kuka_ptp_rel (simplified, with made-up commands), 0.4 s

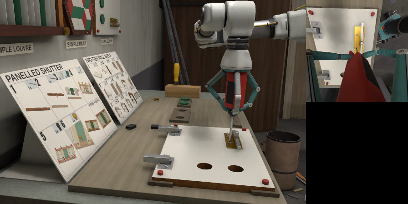R joints 81 39 -77 106 -96 99 125, 458 -91 115, -1 -1 -100, -52 85 0, 25, tips 0 -19 166, 20 9 166, -13 10 166. Torso joints 375. Base. Camera 956 596 360, -33 -91 -23, -94 34 1

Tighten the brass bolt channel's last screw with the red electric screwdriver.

PTP_REL {A1 0.40, A2 -0.14, A3 -0.34, A4 0.26, A5 0.14, A6 0.26, A7 -11.72}
GRIP(9.9)
SET_index({index_x -1.5, index_y 0.1, index_z -1.8})
